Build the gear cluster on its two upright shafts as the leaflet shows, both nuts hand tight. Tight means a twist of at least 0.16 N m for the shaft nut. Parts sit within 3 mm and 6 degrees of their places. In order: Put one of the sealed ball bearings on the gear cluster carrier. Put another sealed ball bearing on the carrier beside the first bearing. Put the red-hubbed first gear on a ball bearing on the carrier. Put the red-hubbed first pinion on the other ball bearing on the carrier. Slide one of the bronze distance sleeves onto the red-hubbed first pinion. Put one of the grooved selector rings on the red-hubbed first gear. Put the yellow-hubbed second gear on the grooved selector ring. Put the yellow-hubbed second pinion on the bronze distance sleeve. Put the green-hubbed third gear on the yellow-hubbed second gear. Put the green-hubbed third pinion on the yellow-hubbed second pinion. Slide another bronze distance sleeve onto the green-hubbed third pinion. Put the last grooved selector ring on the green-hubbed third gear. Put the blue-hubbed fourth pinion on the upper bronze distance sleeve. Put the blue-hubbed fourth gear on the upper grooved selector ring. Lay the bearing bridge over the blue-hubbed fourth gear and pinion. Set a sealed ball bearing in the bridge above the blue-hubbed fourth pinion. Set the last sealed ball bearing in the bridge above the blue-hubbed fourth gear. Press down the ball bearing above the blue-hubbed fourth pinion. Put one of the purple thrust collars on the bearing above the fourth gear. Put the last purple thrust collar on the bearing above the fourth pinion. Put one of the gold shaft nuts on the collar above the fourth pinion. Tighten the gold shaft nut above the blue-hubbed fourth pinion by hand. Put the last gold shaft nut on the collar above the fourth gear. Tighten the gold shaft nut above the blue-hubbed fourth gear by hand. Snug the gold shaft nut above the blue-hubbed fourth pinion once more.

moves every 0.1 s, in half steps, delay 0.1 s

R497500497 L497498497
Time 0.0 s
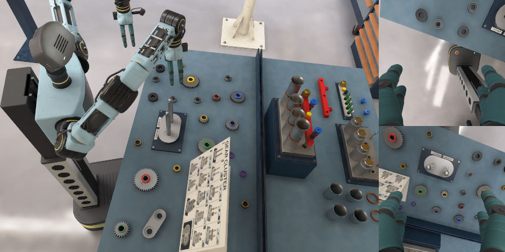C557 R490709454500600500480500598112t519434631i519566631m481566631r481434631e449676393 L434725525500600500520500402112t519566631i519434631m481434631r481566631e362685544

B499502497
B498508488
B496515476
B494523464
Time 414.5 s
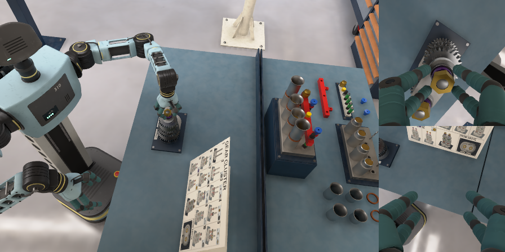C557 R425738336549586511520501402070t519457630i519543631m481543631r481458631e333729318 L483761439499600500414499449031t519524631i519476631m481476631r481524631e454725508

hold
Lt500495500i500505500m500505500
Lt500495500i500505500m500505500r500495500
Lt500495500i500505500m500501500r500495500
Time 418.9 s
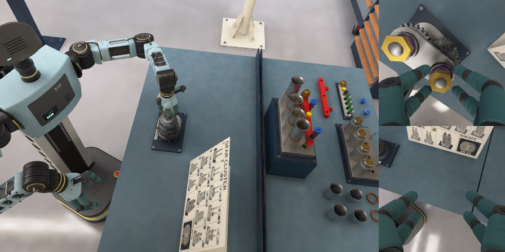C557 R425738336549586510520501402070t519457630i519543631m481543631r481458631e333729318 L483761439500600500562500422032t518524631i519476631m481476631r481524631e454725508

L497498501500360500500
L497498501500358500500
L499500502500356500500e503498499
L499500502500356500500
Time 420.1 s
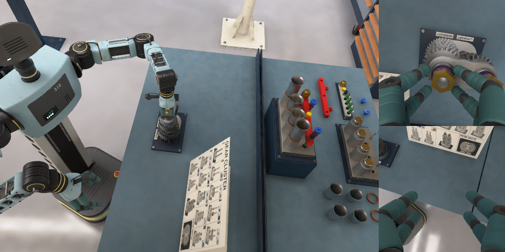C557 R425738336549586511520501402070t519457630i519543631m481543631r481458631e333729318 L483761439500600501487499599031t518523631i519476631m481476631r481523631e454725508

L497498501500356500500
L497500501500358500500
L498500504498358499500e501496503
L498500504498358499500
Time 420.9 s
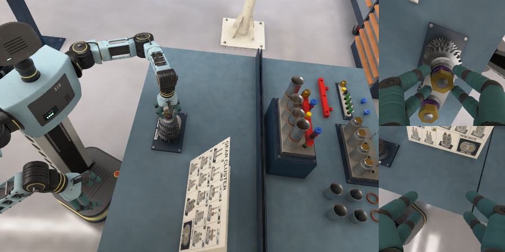C557 R425738336549586510520501402070t519457630i519543631m481543631r481458631e333729318 L483761439499600500405499469031t518523631i519476631m481476631r481523631e454725508

L497500501500384500500t500495500i500505500m500505500r500495500
L497498503501432498500
L497498501t500495500i500505500m500505500r500495500
L497498501500496500500t500495500i500505500m500505500r500495500
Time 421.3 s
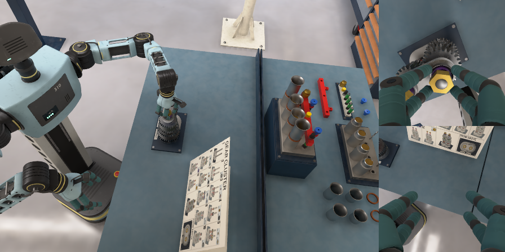C557 R425738336549586511520501402070t519457630i519543631m481543631r481458631e333729318 L483761439500600500448500414025t518520631i519479631m481479631r481520631e454725508

Lt500495500i500505500m500505500r500495500
Lt500495500i500505500m500501500r500495500
Lt500500499i500505500r500495500
Lt500501499i500505500m500500499r500500501
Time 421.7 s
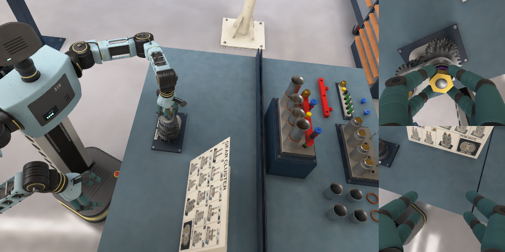C557 R425738336549586510520501402070t519457630i519543631m481543631r481458631e333729318 L483761439500600500450500413015t518515632i519485631m481482632r481515631e454725508

L499500502500526500500t500496499i500503499m500506498r500497499
L499500502501574498500t500490497i500510495m500514495r500489495
L497500501499616497500t500486495i500517492m500520493r500481491
L497498501498636499500t500487495i500518491m500520492r500479490
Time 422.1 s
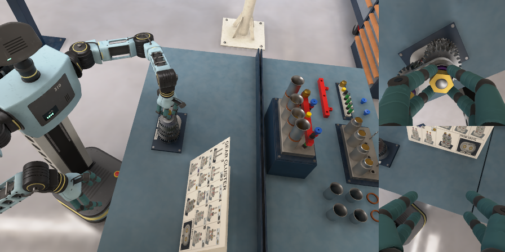C557 R425738336549586510520501402070t519457630i519543631m481543631r481458631e333729318 L483761439500600500436500423011t519514631i519486631m481483631r481514631e454725508

L497498501500642500500r500481491e501500498
L497498501500644500500
L497498501500644500500
L497496501500644500500e503496499
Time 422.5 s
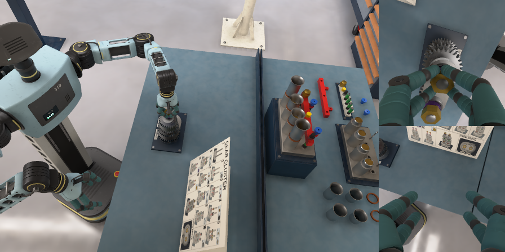C557 R425738336549586510520501402070t519457630i519543631m481543631r481458631e333729318 L483761439500600500400500497000t520506628i519489630m481485631r481514631e454725508

L497496501500644500500
L499496502498644499500
L499496502498644499500
L499496502500644500500
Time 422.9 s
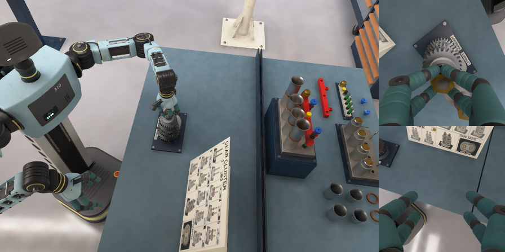C557 R425738336549586511520501402070t519457630i519543631m481543631r481458631e333729318 L483761439500600500434500575000t520505628i519490629m481485630r481515631e454725508

L501498503500644500500e502498495
L501496503500644500500
L501496503500644500500
L502496501500644500500e502498496
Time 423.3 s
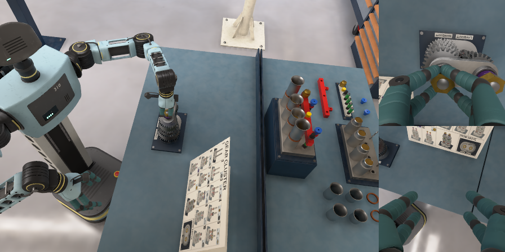C557 R425737336549586511520501402070t519457630i519543631m481543631r481458631e334729318 L483761439500600500517500599000t520505628i519490629m481485630r481515631e454725508

L502496501500644500500
L503496499500644500500
L503496499500626500500
L503496499500594500500e503494497
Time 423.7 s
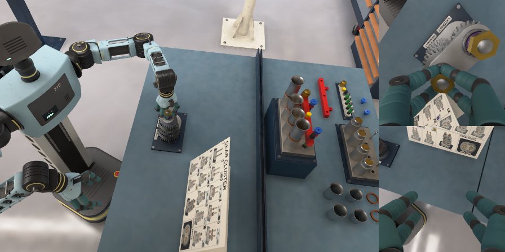C557 R425737336549586510520500402070t519457630i519543631m481543631r481458631e334729318 L482761440500600500587500549000t520505628i519490629m481485630r481514631e454725508

L503496497500566500500
L502496496500550500500
L502496496501546498500
L502496496501544498500
